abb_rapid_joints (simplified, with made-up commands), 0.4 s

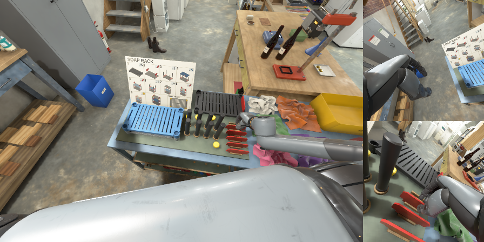R joints -12 90 -43 120 -2 -38 104, 406 -398 76, 0 0 -100, 95 -31 0, 13, tips 17 32 124, 25 62 125, 6 62 125, -13 41 67. L joints 19 80 26 122 83 -103 32, 466 387 549, 0 0 -100, -100 0 0, 20, tips 17 -21 123, 26 -71 125, 6 -44 75, -13 -40 67. Torso joints 766. Base. Head -10 59. Camera 117 -11 705, 51 -9 -86, -17 -99 0
T_ROB_R: MoveAbsJ [-12.3,90.3,-43.2,120.3,-1.9,-38.3,103.6], v10, fine, tool0;
T_ROB_R: g_MoveTo 13.2;
T_ROB_R: Set_thumb [17.1,32.0,123.7];
T_ROB_R: Set_index [24.8,61.8,124.9];
T_ROB_R: Set_middle [5.6,61.5,124.8];
T_ROB_R: Set_ring [-13.1,40.6,66.5];
T_ROB_L: MoveAbsJ [19.4,79.6,26.5,122.2,83.3,-103.1,32.3], v10, fine, tool0;
T_ROB_L: g_MoveTo 19.7;
T_ROB_L: Set_thumb [17.1,-21.1,123.5];
T_ROB_L: Set_index [25.7,-70.9,125.1];
T_ROB_L: Set_middle [5.6,-43.8,74.7];
T_ROB_L: Set_ring [-13.1,-40.4,67.2];
Set_torso [765.9];
Set_base [0.0,0.0,0.0];
Set_head [-9.7,58.9];

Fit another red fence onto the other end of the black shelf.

T_ROB_R: MoveAbsJ [-11.9,88.2,-43.8,118.8,-2.7,-38.3,102.9], v30, fine, tool0;
T_ROB_R: g_MoveTo 0.1;
T_ROB_R: Set_thumb [17.1,40.1,123.8];
T_ROB_R: Set_index [23.5,52.3,125.0];
T_ROB_R: Set_middle [5.6,52.2,124.9];
T_ROB_R: Set_ring [-13.3,40.5,66.6];
T_ROB_L: g_MoveTo 19.8;
T_ROB_L: Set_thumb [17.0,-21.3,123.5];
T_ROB_L: Set_index [25.8,-71.1,125.1];
T_ROB_L: Set_middle [5.6,-43.8,74.5];
T_ROB_L: Set_ring [-12.9,-40.2,66.7];
Set_head [-9.5,58.8];
